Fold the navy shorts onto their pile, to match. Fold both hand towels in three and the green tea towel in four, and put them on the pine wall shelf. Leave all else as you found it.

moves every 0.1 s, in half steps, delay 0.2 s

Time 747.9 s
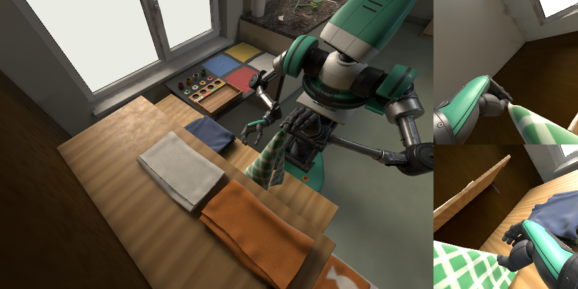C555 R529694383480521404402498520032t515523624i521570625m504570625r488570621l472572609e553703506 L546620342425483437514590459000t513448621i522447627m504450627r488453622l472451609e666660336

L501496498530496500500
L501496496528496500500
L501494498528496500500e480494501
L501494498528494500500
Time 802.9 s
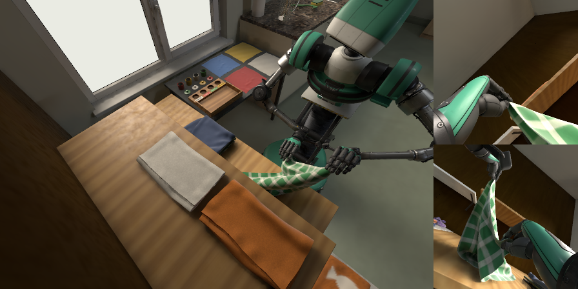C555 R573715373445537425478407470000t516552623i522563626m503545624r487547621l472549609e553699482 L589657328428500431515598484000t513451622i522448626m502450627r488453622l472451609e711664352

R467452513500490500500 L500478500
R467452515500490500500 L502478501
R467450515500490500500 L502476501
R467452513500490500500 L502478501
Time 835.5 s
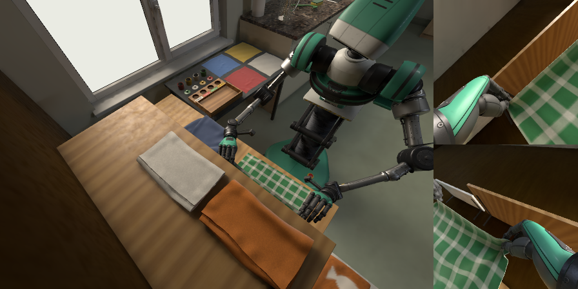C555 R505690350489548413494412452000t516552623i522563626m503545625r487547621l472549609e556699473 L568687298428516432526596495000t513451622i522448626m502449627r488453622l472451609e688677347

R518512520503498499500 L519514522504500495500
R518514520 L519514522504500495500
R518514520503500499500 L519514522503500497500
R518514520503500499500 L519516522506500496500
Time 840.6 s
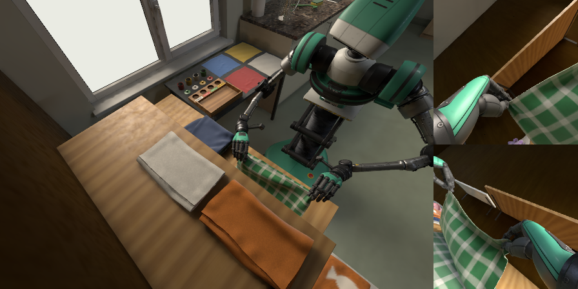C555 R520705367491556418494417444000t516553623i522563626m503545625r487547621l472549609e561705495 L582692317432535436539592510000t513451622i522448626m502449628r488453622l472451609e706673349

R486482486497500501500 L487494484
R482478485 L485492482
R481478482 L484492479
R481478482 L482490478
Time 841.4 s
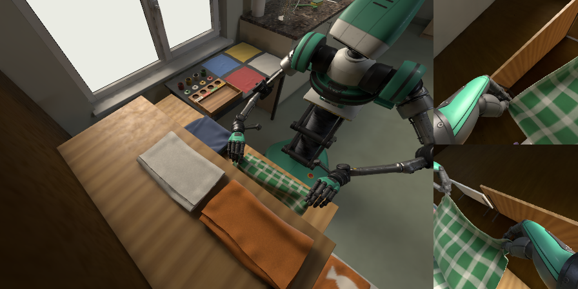C555 R514698360491555417495417445000t516553623i522563626m503545625r487547621l472549609e556701487 L577690310432535436539592509000t513451622i522448626m502449628r488453622l472451609e700673347

R480478480 L481490478
R480478480 L481488478
R480480480 L481486478499500502500
R481478478 L481486476
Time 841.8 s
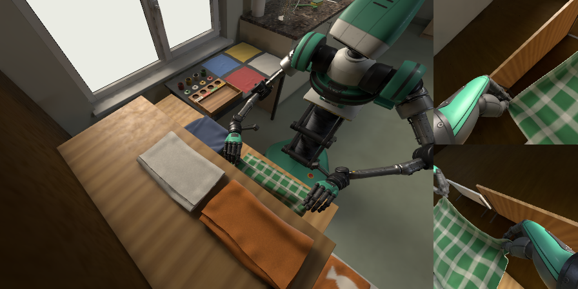C555 R510693356492554417495416446000t516553623i522563626m503545625r487547621l472549609e553698481 L573688306432535436539592509000t513451622i522448626m502449628r488453622l472451609e696673346

R481478478 L481486476
R481478478 L481484476
R481480476 L481482476
R481482476 L481484476
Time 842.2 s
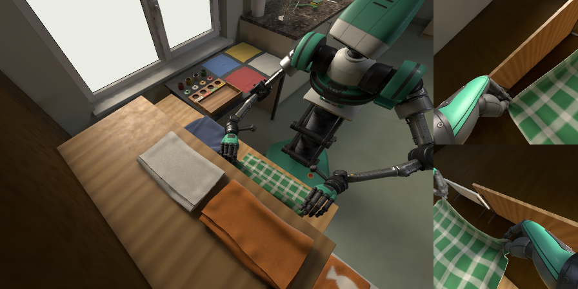C555 R506689352492555417495416446000t516553623i522563626m503545625r487547621l472549609e551695476 L569685301432535436538592509000t513451622i522448626m502449628r488453622l472451609e692673346

R481484476 L482486474
R481486476 L479488475e476492495
R479488477500502500500 L479490475
R479490477 L478490475
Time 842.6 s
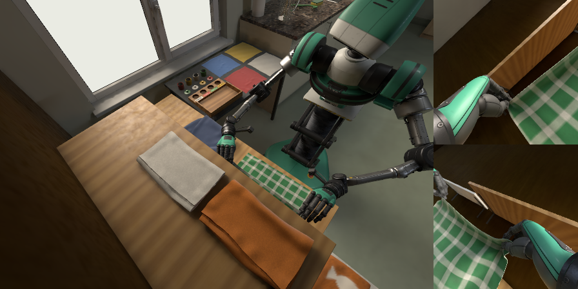C555 R502686346492555417495416446000t517553623i522563626m503545625r487547621l472549609e550691469 L565682295432535436538592509000t513451622i522448626m502449628r488453622l472451609e688673345

R477490476 L479494477
R479492477 L481494478
R483494483 L484496481
R488496487 L488496487
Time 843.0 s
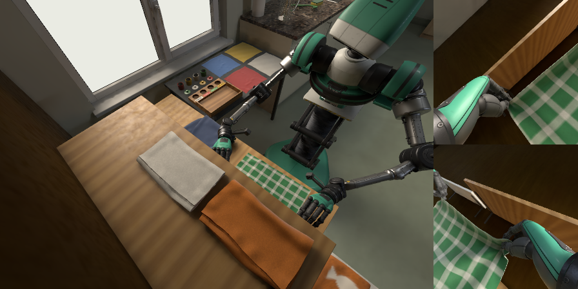C555 R498684341491555417494416446000t517553623i522563626m503545625r487547621l472549609e549687461 L560681290432535436538592509000t513451622i522448626m502449628r488453622l472451609e682672345

R492496493 L493496491
hold
hold
hold
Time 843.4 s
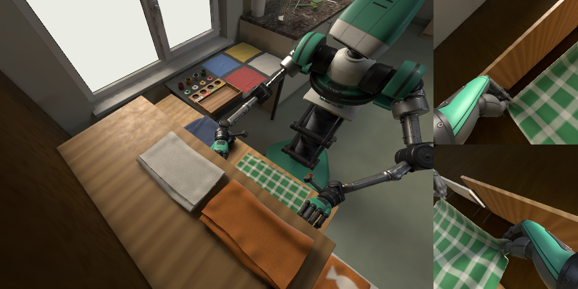C555 R495683339491554417494416446000t516553623i522563626m503545625r487547621l472549609e549684458 L558680287432535436538592509000t513451622i522448626m502449628r488453622l472451609e679672345

hold
R500500500
hold
hold
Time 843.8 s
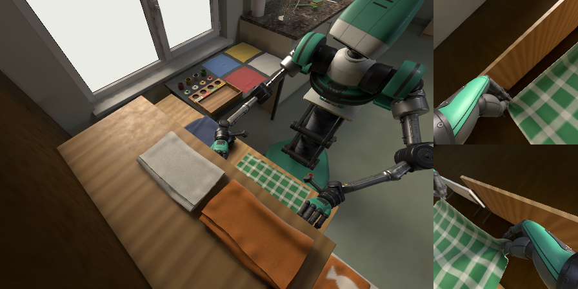C555 R495683339491555417494416446000t516553623i522563626m503545625r487547621l472549609e549684458 L558680287432535436538592509000t513451622i522448626m502449628r488453622l472451609e679672345

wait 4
R503500503 L503502503
R505502508 L505504508
R508504514 L510506512
R511504515 L511508517
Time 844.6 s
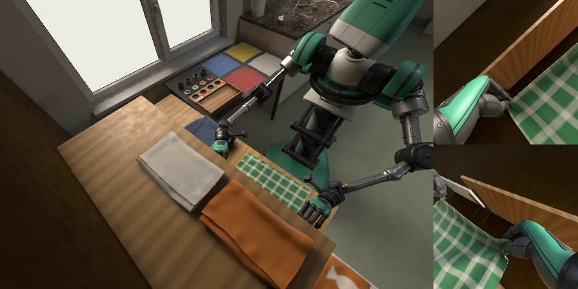C555 R496683339491555417494416446000t517553623i522563626m503545625r487547621l472549609e549685459 L558681288432535436538592509000t513451622i522448626m502449628r488453622l472451609e680672345

R515506518 L515510518498500499500
R516508521 L518512522
R518508522e508524524 L519512522
R518508522e508524524 L519514524
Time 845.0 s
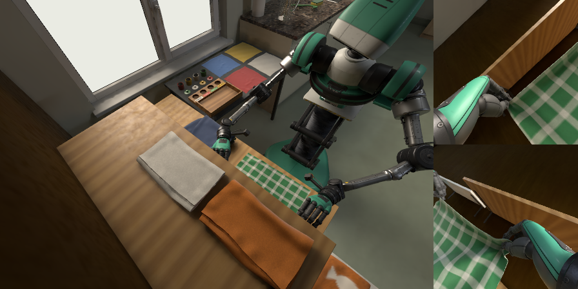C555 R498685343491555417494416446000t517553623i522563626m503545625r487547621l472549609e549688465 L561683292432534435538592508000t513451622i522448626m502449628r488453622l472451609e684673345

R518510522e505520526 L518514522
R518510522 L518514522
R518510522 L518512522e520496499
R519508522 L519510524
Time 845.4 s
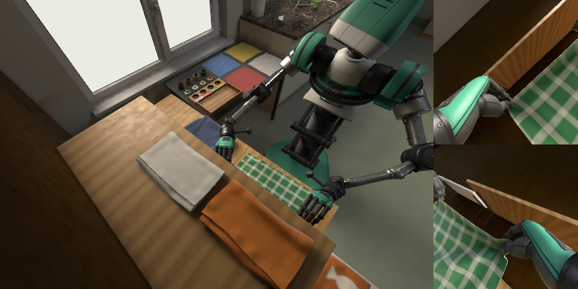C555 R502687347491555417494416446000t517553623i522563626m503545625r487547621l472549609e551693470 L565686296432534435538592508000t513451622i522448626m502449628r488453622l472451609e688675346

R518510522 L519510522501500498500
R518508522502498501500 L519512522
R518510522 L518512522
R518510522 L517514523
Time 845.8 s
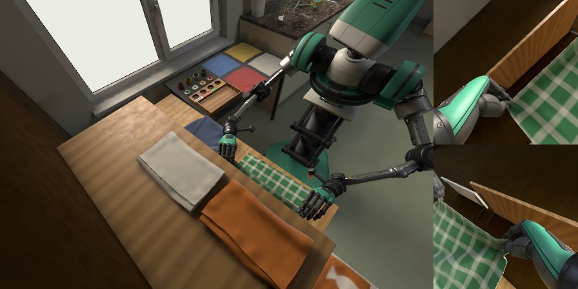C555 R505689352491555417494416445000t517553623i522563626m503545625r487547621l472549609e551695476 L569688301432535436539592509000t513451622i522448626m502449628r488453622l472451609e692674346

R518512520 L517512523
R518512520 L519512522503500499500
R518512520503500499500 L518514522
R516512519 L518516522
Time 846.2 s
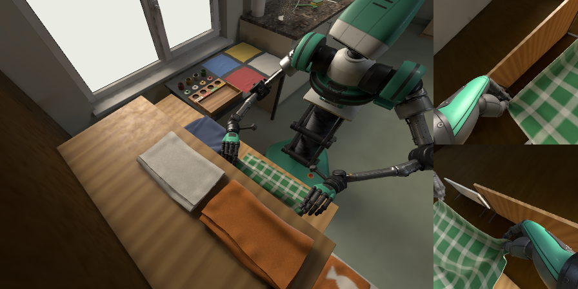C555 R509692356491555417495417445000t517553623i522563626m503545625r487547621l472549609e552697482 L572691306432536436539592509000t513451622i522448626m502449628r488453622l472451609e696675347

R516514519 L516518521
R516516519 L516518519501500498500
R513512518502500501500 L515514518
R511512515 L513514516
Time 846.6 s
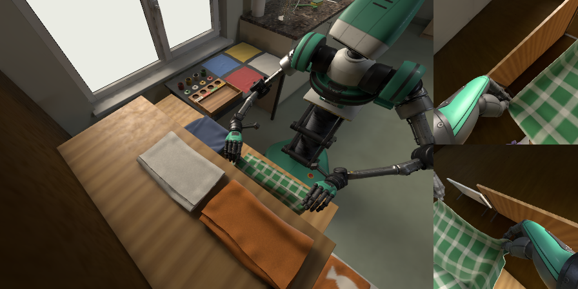C555 R512695360491556418494417444000t517553623i522563626m503545625r487547621l472549609e553699487 L576695310432537436540591510000t513451622i522448626m502449628r488453622l472451609e699676348

R509510510 L510510512
R506508507 L506508507501500498500
L503504503
hold
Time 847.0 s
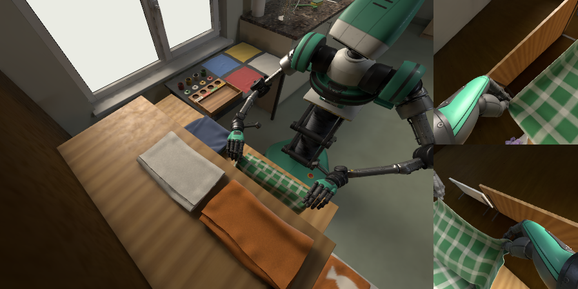C555 R514697362491557418494418444000t517553623i522563626m503545625r487547621l472549609e554700490 L578697312433537436540591510000t513451622i522448626m502449628r488453622l472451609e701676348

hold
hold
hold
hold
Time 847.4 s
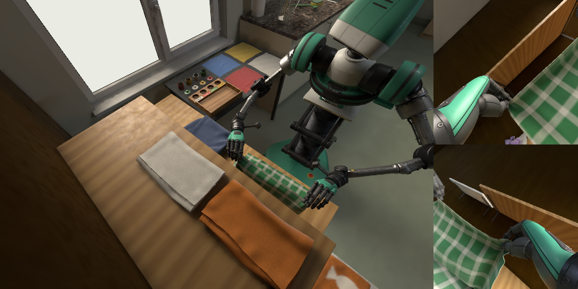C555 R514697362491557418494418444000t517553623i522563626m503545625r487547621l472549609e554700490 L578697313433538436541591510000t513451622i522448626m502449628r488453622l472451609e701676348

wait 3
R503502503 L503502503
R504506506503500499500 L504504506
R507510509 L507508509502500501500
R511514511 L511510511503500499500
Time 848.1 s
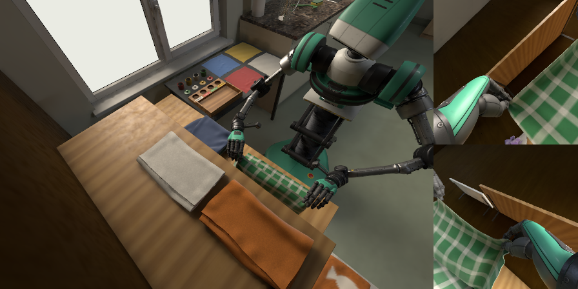C555 R514697363491557419494418443000t517553623i522563626m503545625r487547621l472549609e554699491 L578697313433538436541591511000t513451622i522448626m502449628r488453622l472451609e702676349

R515518512500498500500i499486496 L514514514e508496501
R514518514502498501500 L516516515e508496501
R514520514503498499500 L515518516503500499500
R516522515 L515520516
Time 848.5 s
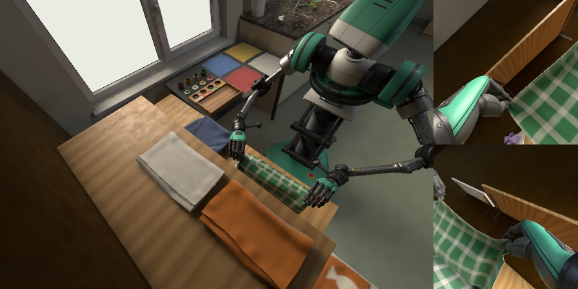C555 R517701365492558419494419442000t517552623i522563626m503545625r487547621l472549609e556701494 L581700316433539437541590512000t513451622i522448626m502449628r488453622l472451609e703676349

R516522515503500499500 L513518516503498497500
R513520516 L513518516
R513520516 L513518516503500497500
R513520516 L515520516
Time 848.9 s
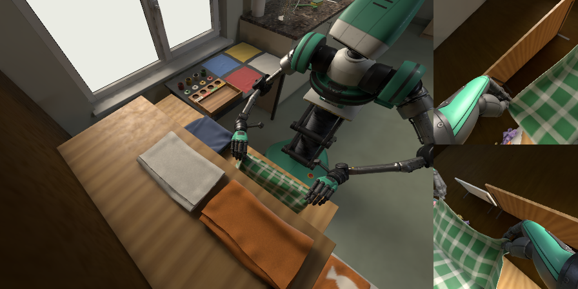C555 R519705368492560420494420441000t517552623i522563626m503545625r487547621l472549609e558702497 L584704319434541437542590514000t513451622i522448626m502449628r488453622l472451609e705676350

R513522516503500499500 L515520516503500497500
R513522516 L515520516
R514520514 L513520516503500499500
R514522514502500501500 L513520516503500499500
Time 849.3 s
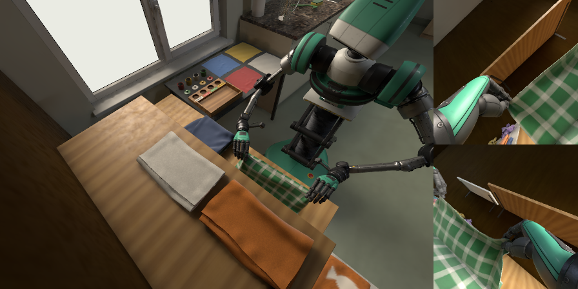C555 R522710371492560421494420440000t517552623i522563626m503545625r487547621l472549609e560703501 L587708322434543438544589515000t513451622i522448626m502449628r488453622l472451609e707677351

R511520515 L513520516503500497500
R511522515 L513520518
R512518513 L513520516501500496500
R510516512503500499500 L512516513
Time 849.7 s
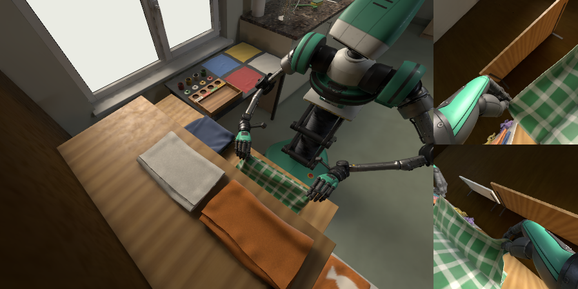C555 R525714374492561421494421439000t517552623i522563626m503545625r487547621l472549609e564705503 L589713326435545439545588517000t513451622i522448626m502449628r488453622l472451609e709677352

R507512509 L509512510
R504510506 L506508507502500501500
hold
L500502500
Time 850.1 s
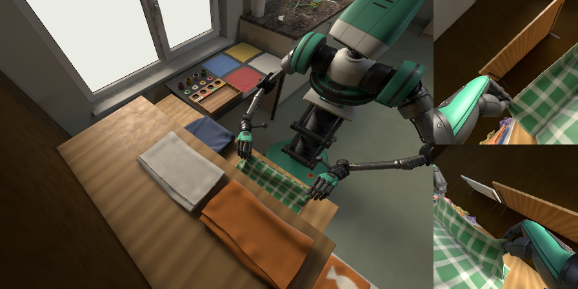C555 R526717376492562422493421439000t517552623i522563626m503545625r487547621l472549609e566706505 L591715328435546439546587517000t513451622i522448626m502449628r488453622l472451609e710678352

hold
hold
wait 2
R503502503 L503500503501500498500
R504506506 L505504504
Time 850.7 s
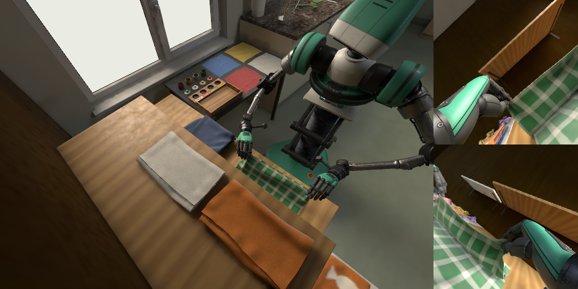C555 R526717376492562422493421438000t517552623i522563626m503545625r487547621l472549609e566706505 L591716328435546440546587518000t513451622i522448626m502449628r488453622l472451609e710678352

R508510507502500501500e514506503 L508510507501500498500
R509512510e513506505 L509512510501500498500
R511514511 L510514512501500496500
R512516513502498501500 L510518512503500497500
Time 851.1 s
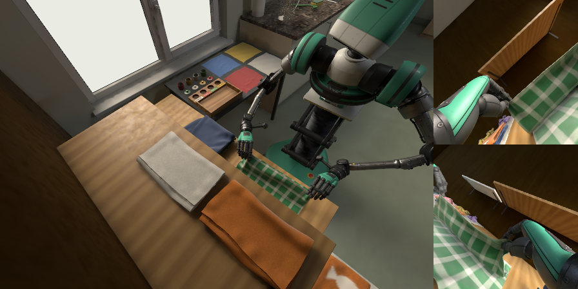C555 R528719378492562422494422438000t517552623i522563626m503545625r487547621l472549609e568707506 L593717329436548440547586518000t513451622i522448626m502449628r488453622l472451609e711678353

R512516513 L512520513503500497500
R510518512503500499500 L512520513
R510520512503500499500 L511518515501500496500
R510518512 L510518514503500497500e500500500
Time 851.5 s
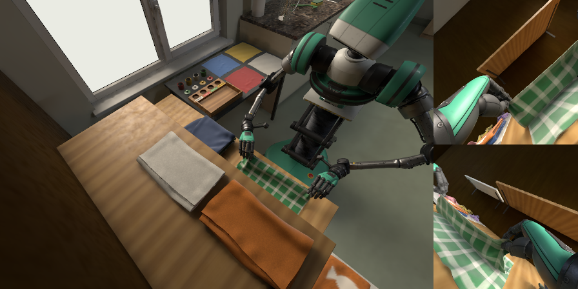C555 R530723381493564423494423437000t517552623i522563626m503545625r487547621l472549609e570708508 L595722332437550441549585520000t513451622i522448626m502449628r488453622l472451609e712679354

R510520512502500501500 L510520512
R510518512 L510520512503500499500
R510520512502500501500 L510520512503500497500
R511518511503500499500 L510520512
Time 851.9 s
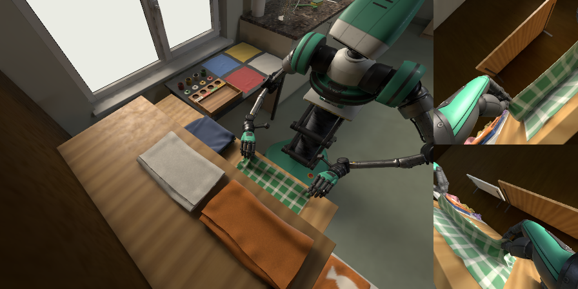C555 R532727383493564424494423436000t517552623i522563626m503545625r487547621l472549609e573709510 L597725335438552442550584521000t513451622i522448626m502449628r488453622l472451609e712679354

R509518510 L509520510501500496500
R507516509 L507518509
R504512506502500501500 L506512507503500499500
R503508503 L504508506
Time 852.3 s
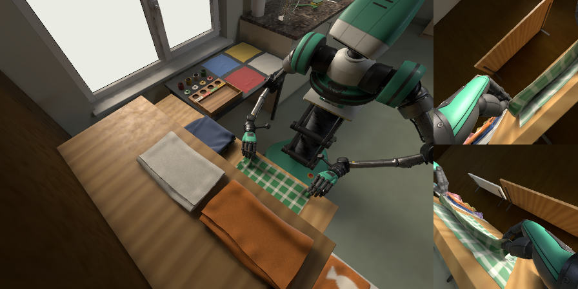C555 R534731385493565424494424435000t517552623i522563626m503545625r487547621l472549609e576710511 L599729337439554442552583522000t513451622i522448626m502449628r488453622l472451609e712680355

hold
hold
hold
hold
